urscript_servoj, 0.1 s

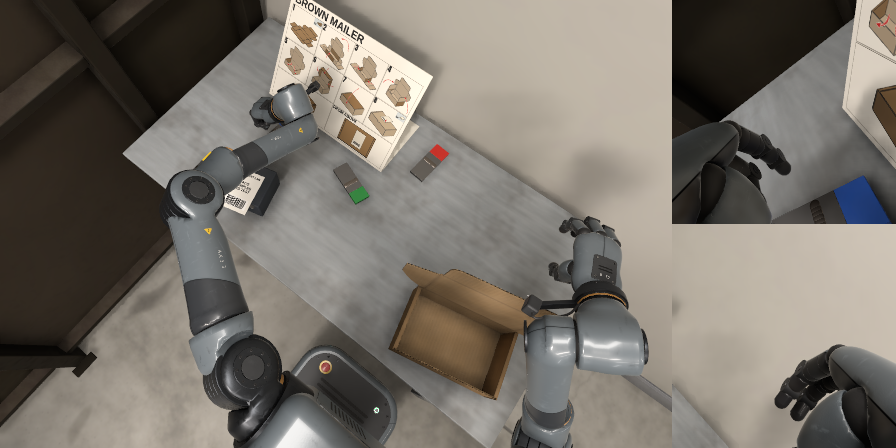R joints 45 19 -18 125 18 -100 29, 579 -78 1161, 35 10 -93, 90 25 37, 52, tips 17 13 123, 27 80 124, 6 81 125, -16 81 121. L joints 65 79 -93 72 69 -71 113, 566 630 865, 0 -5 -100, 9 -99 4, 51, tips 17 0 124, 28 -92 125, 6 -44 75, -13 -40 66. Torso joints 631. Base. Camera 192 130 1827, 25 18 -95, 62 -78 1
servoj([0.7835, 0.3307, -0.3077, 2.1742, 0.3063, -1.7520, 0.4987]) # right
rq_move(118) # right
set_thumb([0.017, 0.013, 0.123]) # right
set_index([0.027, 0.080, 0.124]) # right
set_middle([0.006, 0.081, 0.125]) # right
set_ring([-0.016, 0.081, 0.121]) # right
servoj([1.1424, 1.3782, -1.6211, 1.2625, 1.2046, -1.2370, 1.9747]) # left
rq_move(119) # left
set_thumb([0.017, 0.000, 0.124]) # left
set_index([0.028, -0.092, 0.125]) # left
set_middle([0.006, -0.044, 0.075]) # left
set_ring([-0.013, -0.040, 0.066]) # left
set_torso([0.631])
set_base([0.000, 0.000, 0.0000])

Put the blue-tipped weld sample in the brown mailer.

set_index([0.027, 0.081, 0.124]) # right
servoj([1.1297, 1.3635, -1.6217, 1.2456, 1.2019, -1.2235, 1.9769]) # left
rq_move(129) # left
set_thumb([0.017, -0.003, 0.122]) # left
set_index([0.028, -0.087, 0.121]) # left
set_base([0.000, 0.000, -0.0003])
